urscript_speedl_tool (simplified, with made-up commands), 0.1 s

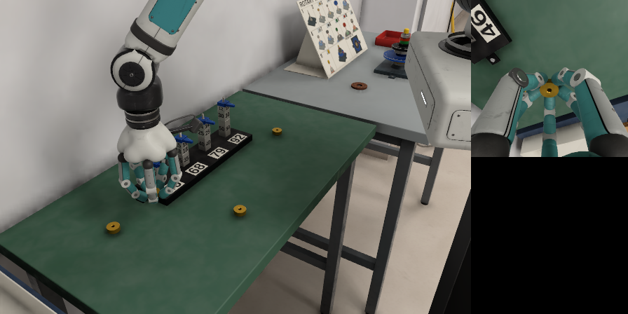R -169 489 668, 0 100 -1, -43 -1 -90, 22, tips 0 -18 147, 17 -5 146, 11 15 147, -11 16 147, -18 -6 147. Base. Camera 599, -1 53 85, 100 2 0

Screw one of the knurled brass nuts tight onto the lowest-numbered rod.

speedl(in_tool([-0.073, -0.181, -0.033, 0.01, 0.01, -1.61]), a=5)
rq_move(244)
set_thumb([0.000, 0.000, 0.000])
set_index([0.000, 0.000, 0.000])
set_middle([0.000, 0.000, 0.000])
set_ring([0.000, 0.000, 0.000])
set_little([-0.003, 0.010, -0.010])
set_base([0.000, 0.000, 0.00])
